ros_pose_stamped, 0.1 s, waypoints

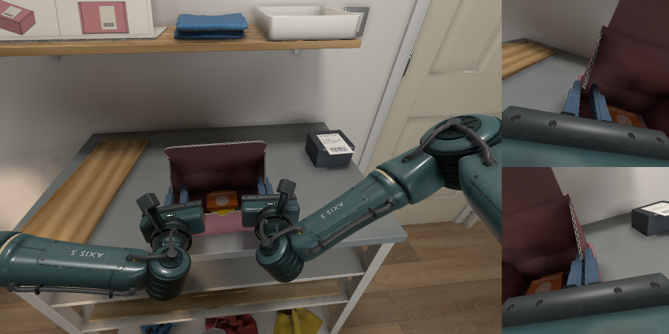R 523 -98 926, 99 -5 -13, -6 -100 -3, 2. L 523 97 925, 99 4 -12, 5 -100 6, 16. Base. Head -8 38. Camera 115 -12 1300, 78 -11 -62, -14 -99 0
right_pose: {position: {x: 0.5230, y: -0.0984, z: 0.9265}, orientation: {x: 0.750, y: -0.033, z: 0.661, w: 0.007}}
right_gripper: {position: 0.0021}
left_pose: {position: {x: 0.5230, y: 0.0973, z: 0.9250}, orientation: {x: 0.747, y: 0.038, z: 0.663, w: 0.003}}
left_gripper: {position: 0.0162}
base: {forward: 0.0000, left: 0.0000, turn_left: 0.000}
head: {pan: -0.139, tilt: 0.663}

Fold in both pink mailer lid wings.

right_pose: {position: {x: 0.5231, y: -0.0985, z: 0.9272}, orientation: {x: 0.751, y: -0.029, z: 0.659, w: 0.009}}
right_gripper: {position: 0.0000}
left_pose: {position: {x: 0.4888, y: 0.1091, z: 0.9332}, orientation: {x: 0.751, y: 0.037, z: 0.659, w: 0.002}}
left_gripper: {position: 0.0161}
base: {forward: 0.0004, left: 0.0001, turn_left: 0.000}
head: {pan: -0.128, tilt: 0.663}
